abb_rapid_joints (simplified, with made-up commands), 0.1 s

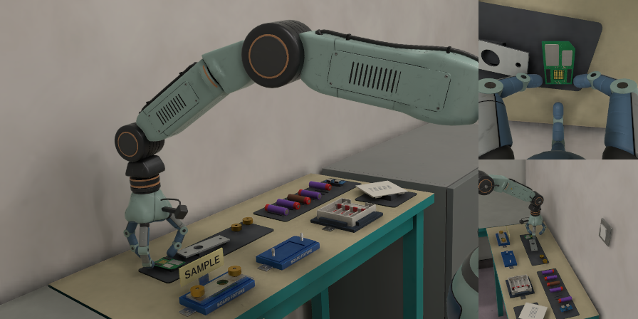R joints 6 61 54 1 57 -53, 645 -70 14, 0 0 -100, 69 72 0, 52, tips 0 -35 138, 29 17 137, -30 17 137. Torso joints 276. Base. Camera 53 842 485, 38 -89 -25, -93 -37 -8
MoveAbsJ [6.0,60.9,54.1,1.3,57.1,-53.1], v10, fine, tool0;
g_MoveTo 52.3;
Set_thumb [0.0,-34.8,137.7];
Set_index [29.1,16.9,136.8];
Set_middle [-29.5,17.0,136.8];
Set_torso [275.5];
Set_base [0.0,0.0,0.0];

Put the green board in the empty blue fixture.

MoveAbsJ [6.0,61.1,54.1,1.3,56.9,-53.1], v30, fine, tool0;
g_MoveTo 50.6;
Set_thumb [0.0,-34.8,135.7];
Set_index [30.1,16.9,135.8];
Set_middle [-30.5,17.0,135.8];
Set_base [-0.2,0.1,0.0];
